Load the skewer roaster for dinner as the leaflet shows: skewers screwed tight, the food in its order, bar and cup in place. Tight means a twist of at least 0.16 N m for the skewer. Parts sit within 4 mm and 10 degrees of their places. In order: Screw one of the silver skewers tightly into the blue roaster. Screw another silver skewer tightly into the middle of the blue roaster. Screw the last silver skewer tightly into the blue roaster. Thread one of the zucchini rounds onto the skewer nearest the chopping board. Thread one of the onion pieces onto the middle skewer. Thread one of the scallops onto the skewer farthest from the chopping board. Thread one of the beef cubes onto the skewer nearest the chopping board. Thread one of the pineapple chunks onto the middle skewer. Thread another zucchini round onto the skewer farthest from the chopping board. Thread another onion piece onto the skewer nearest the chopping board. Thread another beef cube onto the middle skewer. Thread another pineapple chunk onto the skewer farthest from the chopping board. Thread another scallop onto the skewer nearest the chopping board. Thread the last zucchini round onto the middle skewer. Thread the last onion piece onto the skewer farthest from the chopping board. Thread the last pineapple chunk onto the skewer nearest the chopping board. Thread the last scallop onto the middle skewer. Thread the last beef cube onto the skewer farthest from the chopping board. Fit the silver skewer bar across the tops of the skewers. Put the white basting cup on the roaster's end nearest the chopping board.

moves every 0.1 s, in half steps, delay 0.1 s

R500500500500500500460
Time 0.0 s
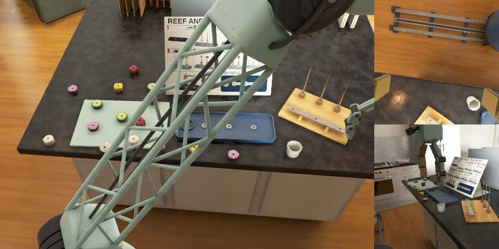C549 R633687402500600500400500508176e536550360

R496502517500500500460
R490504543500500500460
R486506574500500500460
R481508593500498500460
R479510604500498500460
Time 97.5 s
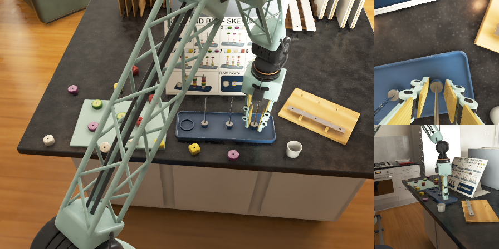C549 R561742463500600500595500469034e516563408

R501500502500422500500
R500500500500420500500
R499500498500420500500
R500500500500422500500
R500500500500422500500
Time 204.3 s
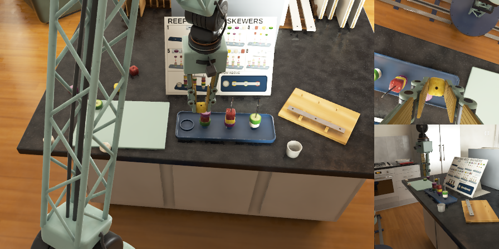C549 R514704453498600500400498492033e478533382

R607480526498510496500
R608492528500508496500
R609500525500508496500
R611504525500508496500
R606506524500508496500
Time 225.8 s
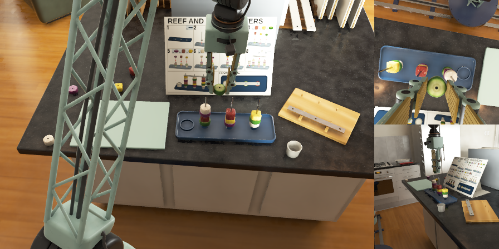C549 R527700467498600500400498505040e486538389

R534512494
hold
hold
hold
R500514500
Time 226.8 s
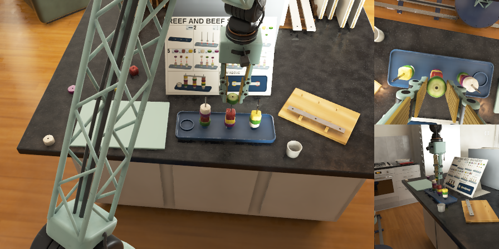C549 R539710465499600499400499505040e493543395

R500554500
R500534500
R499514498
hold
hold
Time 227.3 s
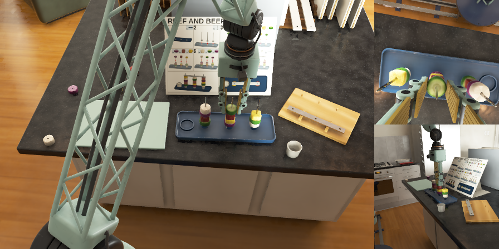C549 R539722465500600500400500505040e497548400

R501502502500500500517
hold
hold
hold
hold
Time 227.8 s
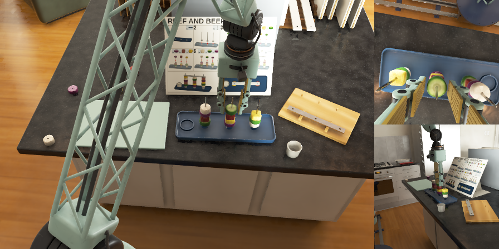C549 R539722465500600500400500505056e497548401

hold
R500484500
R500456500
R497424499
R496404500
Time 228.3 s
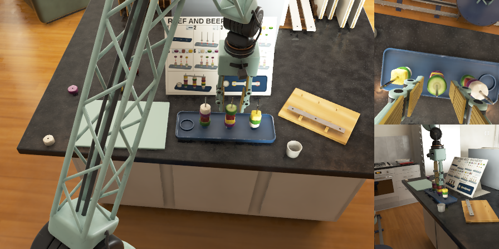C549 R539718465500600500400500505057e496546398

R479402507
R454412515
R428444524
R406480529
R395508534
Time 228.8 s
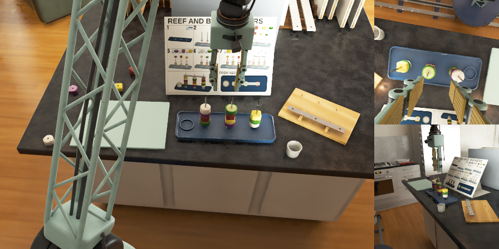C549 R532697467500600501400500505057e484537388

R393522535
R396526531
R396526531
R396526531
R395524534
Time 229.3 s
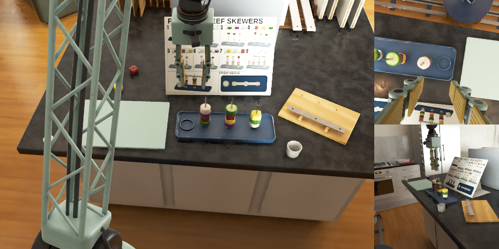C549 R503700476501600499400502505057e472537394

R395524534
R397524533
R397526533
R397526533
R395526534
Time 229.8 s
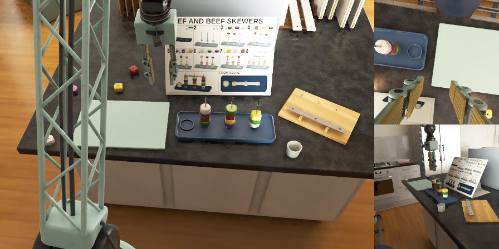C549 R475706485502600499400502505057e459540402

R394526532
R394526532
R395526534
R395526534
R395526534
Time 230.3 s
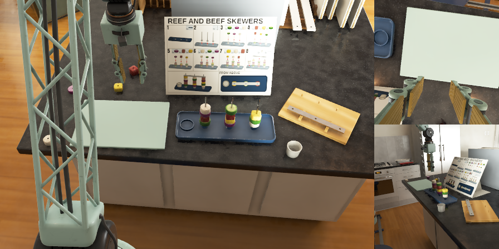C549 R448713494502600499400502505057e446544411

R396524531
R395526534
R395528534
R395526534
R394524532
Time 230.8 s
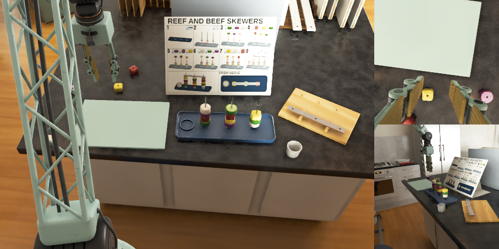C549 R421719503501600499400501505057e431552420

R394526532
R395528534
R398532535
R410534529
R432538520
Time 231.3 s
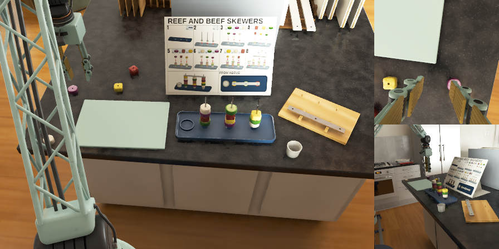C549 R396725511501600499400501505057e415562429

R462532512
R483516505
hold
hold
hold
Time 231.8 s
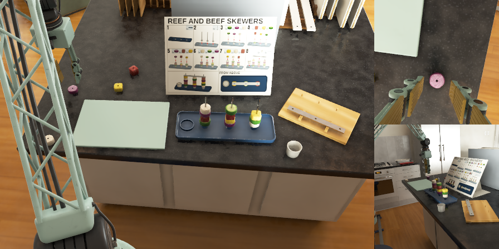C549 R384731515501600499400501505057e409567432

R501520502
R501538502
R499554503
R498552501
R500544500
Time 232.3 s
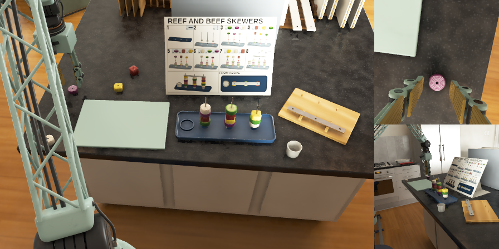C549 R384737515500600499400500505057e409570436

R500532500
R500514500
R500504500
hold
hold
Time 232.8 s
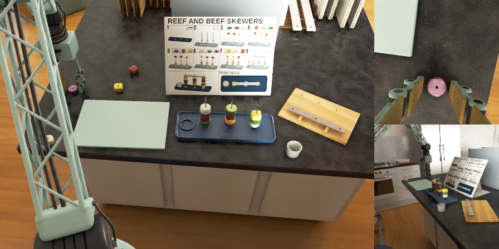C549 R384746515500600500400500505057e408574439

R500500500500500500478
hold
hold
hold
hold
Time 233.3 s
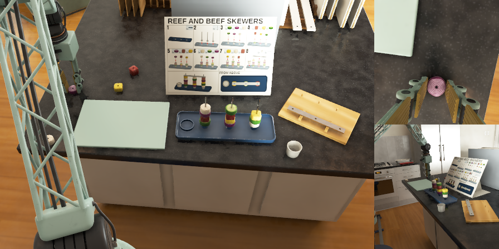C549 R384745515500600500400500505039e408574439

hold
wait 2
R507474497
R521450493
R556442483
R588458476
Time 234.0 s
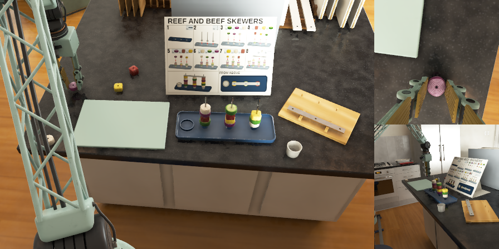C549 R387738514500600501400500505038e410570436

R604468473
R607466470
R605466471
R605466471
R605468471
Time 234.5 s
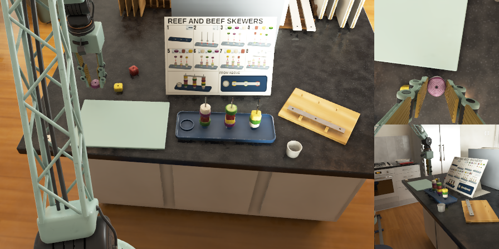C549 R414729506498600501400498505038e426558428

R606468472
R606468472498500496500
R607466470
R605466471
R605466471
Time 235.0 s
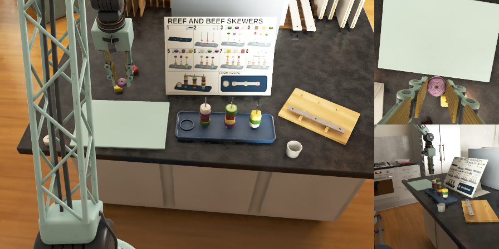C549 R442721498498600501400498505038e442550418

R605468471
R607466470
R606468472
R605468471
R605468471
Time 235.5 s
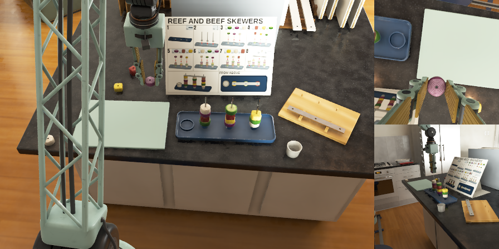C549 R469712490498600501400498505038e457543409

R607466470
R607466472
R607470472
R607472472
R609476469
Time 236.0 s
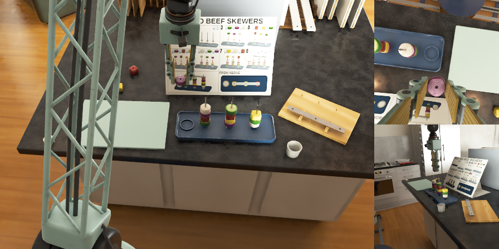C549 R497703482498600501400498505038e470539399

R609482471
R609490471
R609496471
R611500470
R611500470
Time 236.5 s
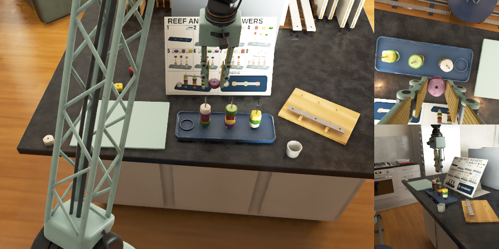C549 R523700475498600501400498505038e483539394

R611500470
R612502472
R609504471
R592510476
R566512483
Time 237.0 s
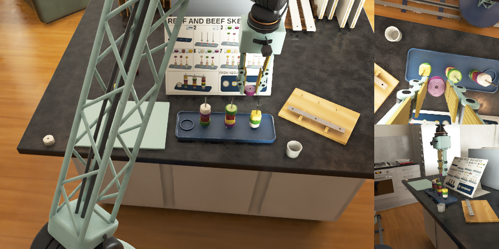C549 R554700466498600501400498505038e498543391

R535510491
R512506497
hold
hold
R500514500
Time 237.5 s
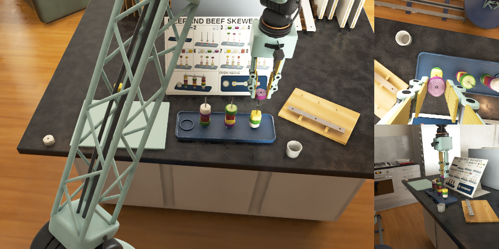C549 R561702464500600500400500505038e502545391

R500530500
R501548502
R501556502
R500570500
R500574500
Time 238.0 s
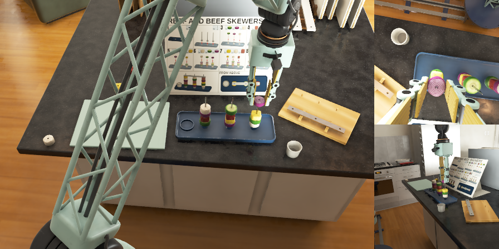C549 R561712464499600500400500505039e506548395

R500560500
R500536500
R498514501
hold
hold
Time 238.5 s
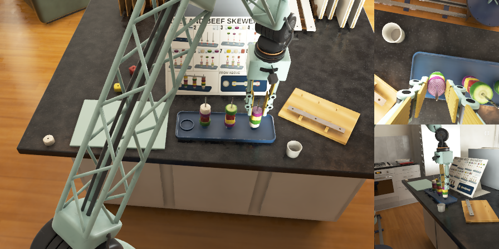C549 R561723464500600500400500505038e510553400

R500502500
R500502500500500500513
hold
hold
hold
R500494500
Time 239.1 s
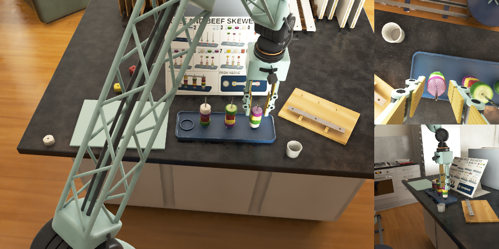C549 R561724464500600500400500505052e510553401

R500470500
R500440500
R497410499500498500500
R493396503
R471400513498498501500
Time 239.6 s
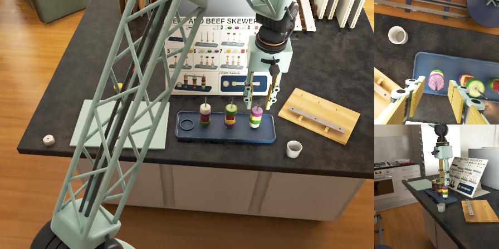C549 R561712464501600501400501504052e505548395

R444422522498498501500
R419460534498498501500
R402494540498498501500
R397520544499496503500
R396528542
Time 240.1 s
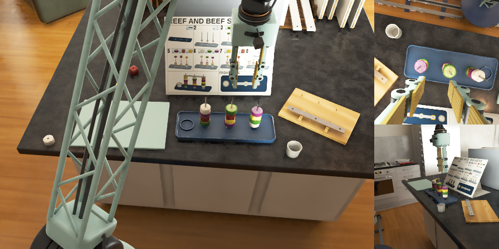C549 R545696470501600500400501503052e492541391

R397528539
R396530542501498502500
R398530541
R398528541502498504500
R398528541
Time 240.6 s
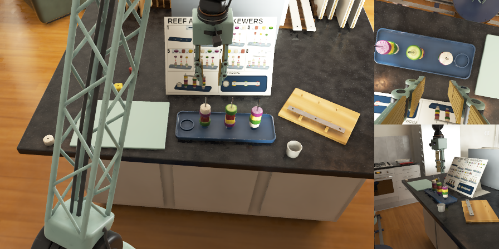C549 R520703480502600499400502501052e480542400

R397528539502496504500
R396528542
R396530542
R398528541502498504500
R398528541
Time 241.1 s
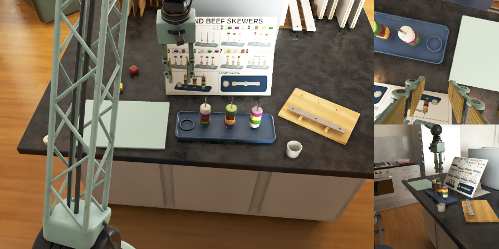C549 R490711493502600499400502499052e468546410

R398528541502498504500
R398530541502498504500
R398528541502496504500
R398528541
R396530542
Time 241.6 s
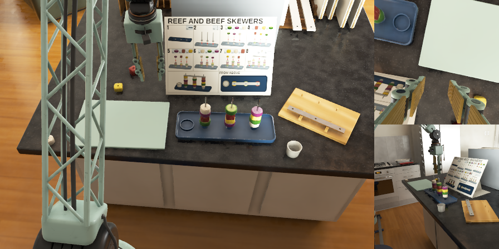C549 R464718504502600499400502496052e454551420

R397530539502498504500
R398532541
R404534539504498505500
R423538533504498505500
R447536523
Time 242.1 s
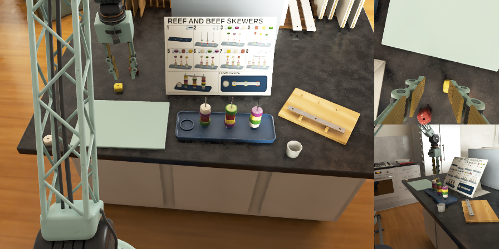C549 R437726515502600499400502495052e440560431

R473524514
hold
R502500499
hold
hold
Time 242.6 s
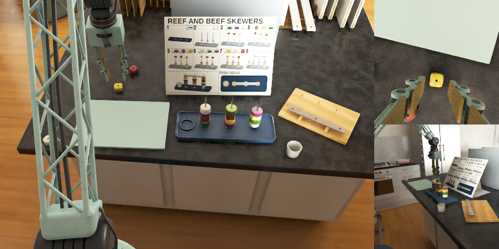C549 R430731518500600500400500494052e436564434

hold
R500518500
R500538500
R500554500
R500552500
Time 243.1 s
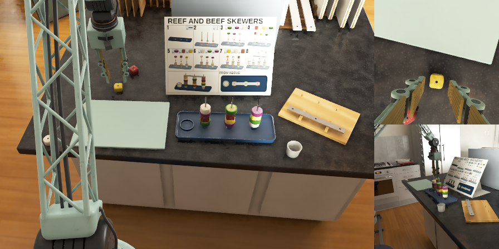C549 R430734517500600500400500494052e436565436

R500544500
R500532500
R499514498
hold
R500500500
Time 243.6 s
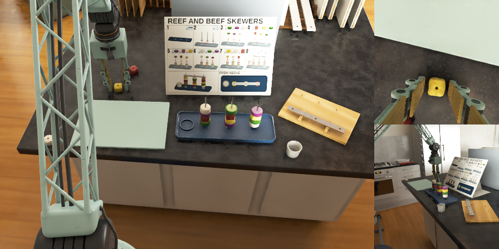C549 R430745517500600500400500494052e436571441

hold
R500500500500500500477
R500500500
hold
hold
hold
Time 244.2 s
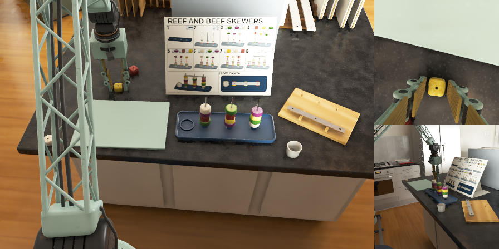C549 R430745517500600500400500494040e436571441

hold
hold
hold
R504474498
R514448492
R539434475
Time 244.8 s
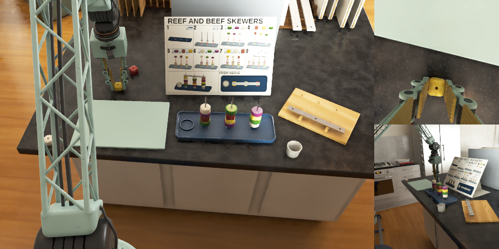C549 R430742517500600500400500494033e436570440

R566442461500502500500
R580446453498504501500
R584446451
R582448452495504498500
R582448452
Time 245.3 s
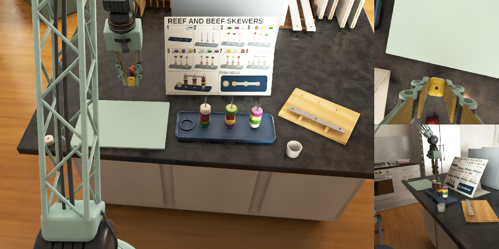C549 R446728508499600502400499496033e446556426

R580446453497502497500
R582446452497502497500
R582448452497504497500
R582448452
R583448454497504497500
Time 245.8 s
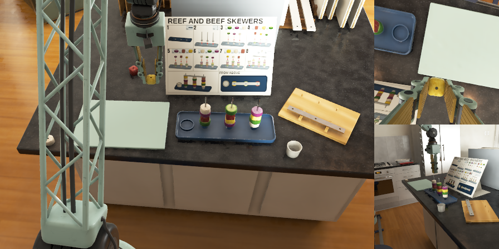C549 R467714495499600502400499499033e457545411

R584448453
R585456451497502497500
R588464447497502497500
R590472446497504497500
R593482447
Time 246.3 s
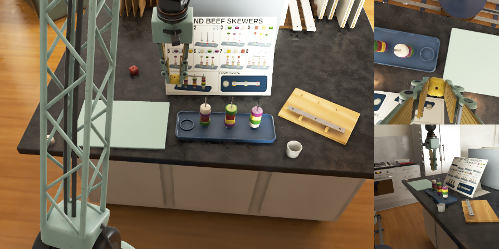C549 R490702481499600501400499501033e467537396

R593492447497504497500
R591500448
R575508457
R557512469
R530510485
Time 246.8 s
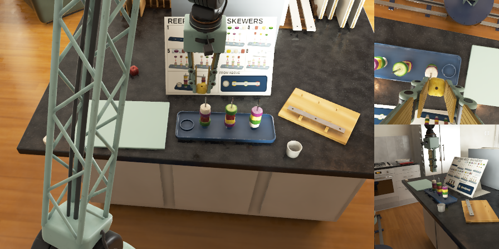C549 R512700468498600501400498504033e477535388

hold
hold
R498502501499502498500
hold
hold
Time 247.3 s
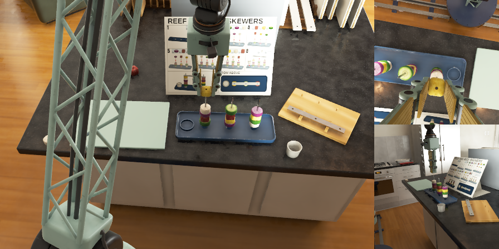C549 R516701466500600500400500505033e478535388

R502514499
R502534499
R500556500
R500564500
R500556500
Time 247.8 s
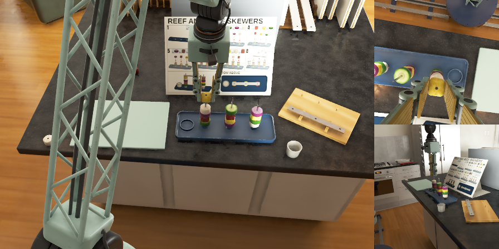C549 R516709466500600500400500505033e480538393

R500542500
R499520498
hold
hold
hold
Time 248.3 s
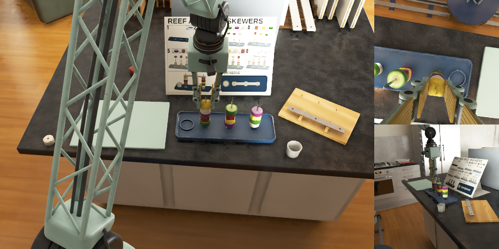C549 R516717466500600500400500505033e483541398

R500500500500500500520
hold
hold
hold
R500496500
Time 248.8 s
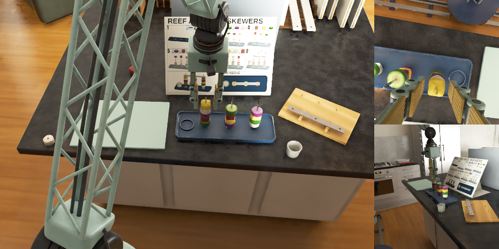C549 R516717466500600500400500505053e483541398

R500470500
R496440500
R480414498
R459412496
R429438491
